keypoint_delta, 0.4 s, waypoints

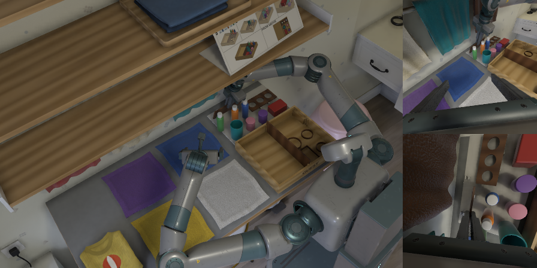R 2 1496 1382, -18 95 24, 54 30 -79, 6. L -106 1359 1013, 4 70 72, 100 0 -6, 128. Base. Camera 1588, -7 78 63, 100 8 0

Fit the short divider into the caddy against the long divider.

R503494496498498502493497509 L500500500 B500500500
